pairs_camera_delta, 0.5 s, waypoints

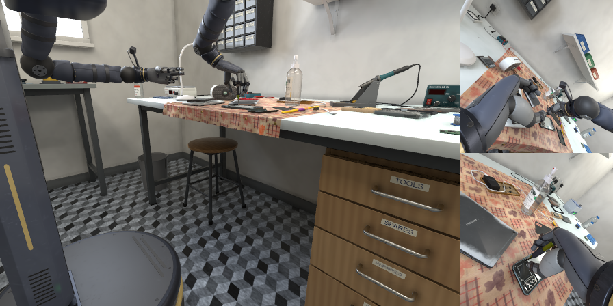R 31 -244 944, 16 94 31, 98 -13 -14, 23, tips 15 28 124, 24 66 125, 6 66 125, -10 40 66, -21 39 59. L -229 -357 1012, 85 15 -50, -53 25 -81, 35, tips 15 -22 124, 24 -72 125, 6 -72 125, -10 -40 66, -22 -39 59. Base. Camera 856, 0 -96 -29

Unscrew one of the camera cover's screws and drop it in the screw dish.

R: position x=+0 y=+8 z=+2 rotation rx=-0.3 ry=-0.3 rz=+0.3 grip=-17 thumb thumb_x=+0 thumb_y=+8 thumb_z=+0 index index_x=+0 index_y=-10 index_z=+0 middle middle_x=+0 middle_y=-10 middle_z=+0 ring ring_x=+0 ring_y=+0 ring_z=+0 little little_x=-1 little_y=+0 little_z=+0 | L: position x=+1 y=+1 z=+1 rotation rx=-0.1 ry=+0.0 rz=+0.1 grip=-1 thumb thumb_x=+0 thumb_y=+0 thumb_z=+0 index index_x=+0 index_y=+0 index_z=+0 middle middle_x=+0 middle_y=+0 middle_z=+0 ring ring_x=+0 ring_y=+0 ring_z=+0 little little_x=+0 little_y=+0 little_z=-1 | base forward=+0 left=+0 turn_left=+0.0
